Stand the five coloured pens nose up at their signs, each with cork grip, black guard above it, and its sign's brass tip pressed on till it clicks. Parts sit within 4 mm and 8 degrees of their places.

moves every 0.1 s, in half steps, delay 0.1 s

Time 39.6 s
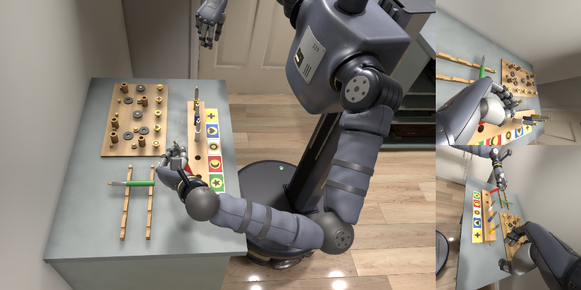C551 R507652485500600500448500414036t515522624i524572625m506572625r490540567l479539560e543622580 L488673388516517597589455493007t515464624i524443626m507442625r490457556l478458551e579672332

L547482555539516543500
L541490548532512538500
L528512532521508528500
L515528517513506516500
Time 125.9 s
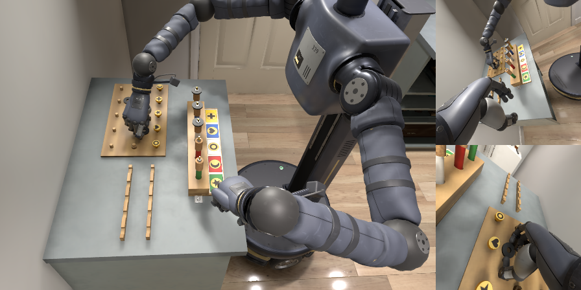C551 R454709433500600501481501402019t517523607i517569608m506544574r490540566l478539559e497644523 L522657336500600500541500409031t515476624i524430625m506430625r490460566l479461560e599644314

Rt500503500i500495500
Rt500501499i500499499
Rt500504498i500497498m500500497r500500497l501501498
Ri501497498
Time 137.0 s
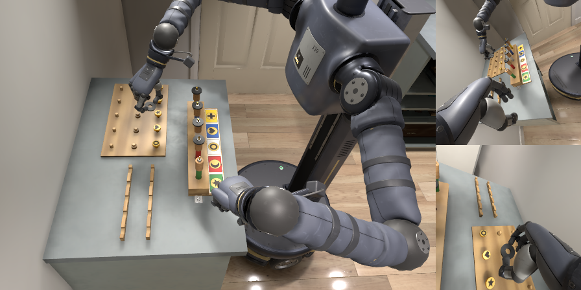C551 R463682433500600500441500419016t517524607i517566608m506544564r490542558l479541552e496628531 L522657336500600499541500409031t515476624i524430625m506430625r490460566l479461560e599644314

R563470421
R561472421
R563472421
R564476420
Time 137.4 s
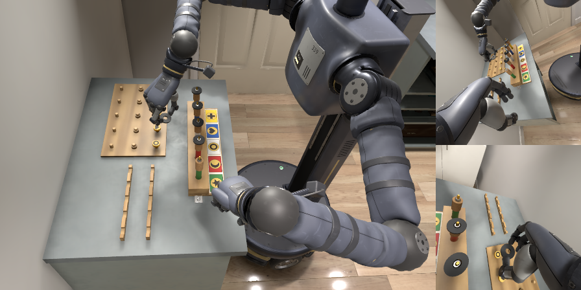C551 R476675416500600501441501419016t517524607i517566608m506544564r490542558l479541552e492624516 L522657336500600500541500409031t515476624i524430625m506430625r490460566l479461560e599644314

R564484418e496486417
R564492418e502488413
R564498420497500501500e507496410
R558502428
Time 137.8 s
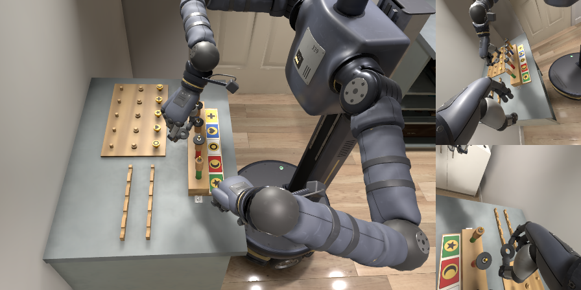C551 R491672397500600501441501419016t517524607i517566608m506544564r490542558l479541552e492622497 L522657335500600499541500409031t515476624i524430625m506430625r490460566l479461560e599644314

R546502443
R529502464
R512500485
hold
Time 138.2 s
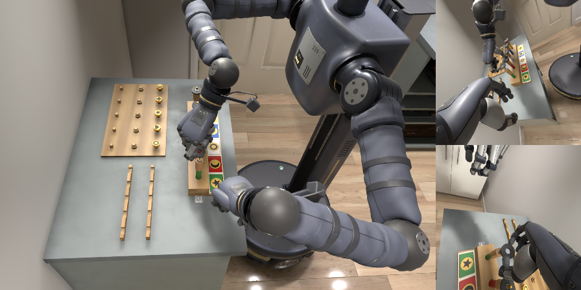C551 R501672384500600500441500419016t517524607i517566608m506544564r490542558l479541552e494622483 L523657335500600500541500409031t515476624i524430625m506430625r490460566l479461560e599644314

hold
hold
hold
R497504501495500490500
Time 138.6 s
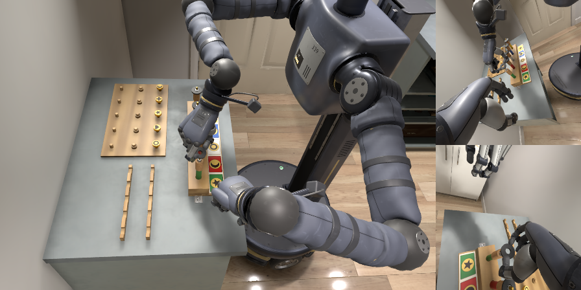C551 R501672384500600499441499419016t517524607i517566608m506544564r490542558l479541552e494622483 L522657336500600500541500409031t515476624i524430625m506430625r490460566l479461560e599644314

R496508500491500479500t498502498r500501500
R495508502488500476500
R497508503490500477500
R497516501493500484500
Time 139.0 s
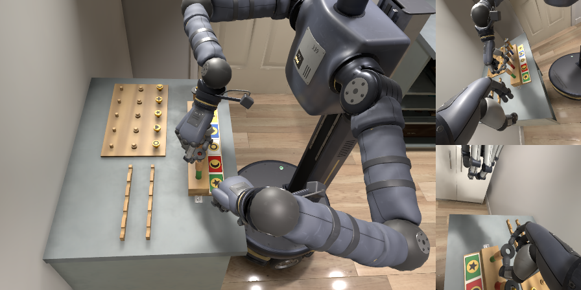C551 R501673384512599494441502419016t516524607i517566608m506544564r490542558l479541552e493627487 L522657335500600500541500409031t515476624i524430625m506430625r490460566l479461560e599644314

R500522500
R500520500
R500516500
R500514500
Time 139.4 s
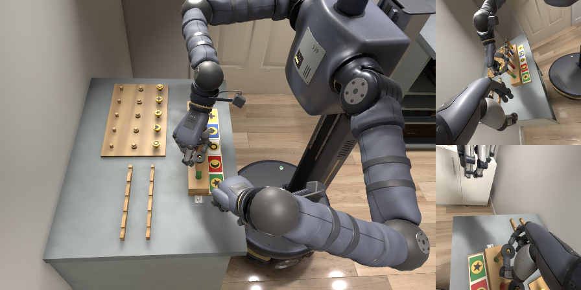C551 R501677384519598491442504419016t516524607i517566608m506544564r490542558l479541552e493631489 L522657335500600500541500409031t515476624i524430625m506430625r490460566l479461560e599644314

R502510501
R502506501
hold
hold
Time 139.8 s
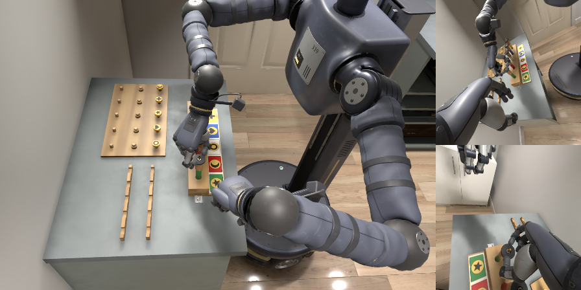C551 R501679384519598491442503419016t516524607i517566608m506544564r490542558l479541552e494633489 L522657335500600500541500409031t515476624i524430625m506430625r490460566l479461560e599644314

Rt500501499i500497499
Rt500500501i500499500
Rt500498500i500502500
Rt500497500i500503500
Rt499495499i499506500
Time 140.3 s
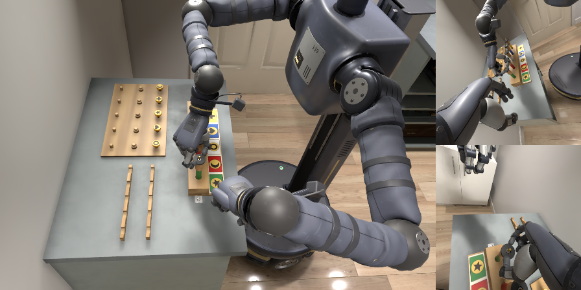C551 R501679384519598491442504419017t516524608i517566608m506544564r490542558l479541552e494633489 L522657335500600500541500409031t515476624i524430625m506430625r490460566l479461560e599644314

Rt499494500i499509500m500499505r500500503l500498502
Rt500497499i499507499m500499507r500498506l501498503
Rt501499500m500499507l501498503
Rm500500505r500500503l500499505
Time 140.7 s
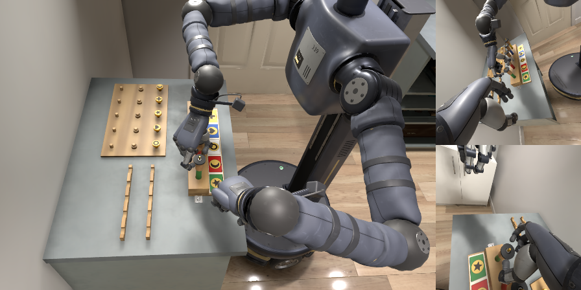C551 R501680384519598491442504419027t515518607i516575608m506543568r490542561l479540554e494633489 L522657335500600500541500409031t515476624i524430625m506430625r490460566l479461560e599644314

Rm500500503r500500502
R500488500m500500502r500500502
R500470500e497478501
R500458500r500499501l501500501e497468497
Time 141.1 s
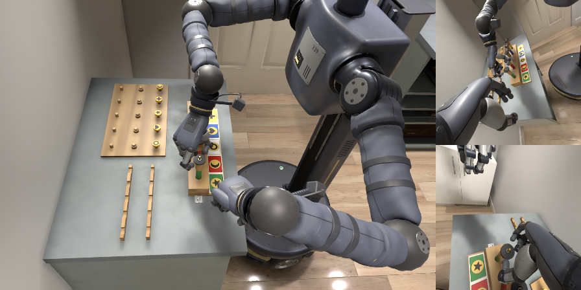C551 R501679384519598491442504419027t516518607i516576607m506543573r490541565l478539559e494632489 L522657335500600500541500409031t515476624i524430625m506430625r490460566l479461560e599644314

R500456500r500499501
R502466501
hold
R499498502
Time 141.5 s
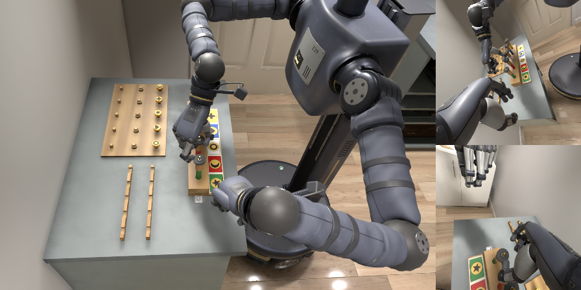C551 R501670384519598491442503419027t516518607i516576607m506543574r490540566l479539559e493627488 L522657335500600500541500409031t515476624i524430625m506430625r490460566l479461560e599644314

hold
hold
Rt500499501i500501502m500500501
Rt501495508i500507510m499501512
Rt502486515i502518516m499510532
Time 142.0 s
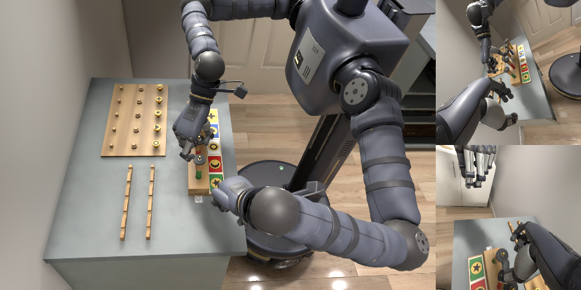C551 R501670384519598491442504419027t516518607i516577608m506543574r490540566l479539560e493626488 L522657335500600500541500409031t515476624i524430625m506430625r490460566l479461560e599644314

Rt499476515i506524514m499538547
Rt500476508i505518507m501559537
Rt499486501i503509500m501545517
Rt499494499i503503499m501529502
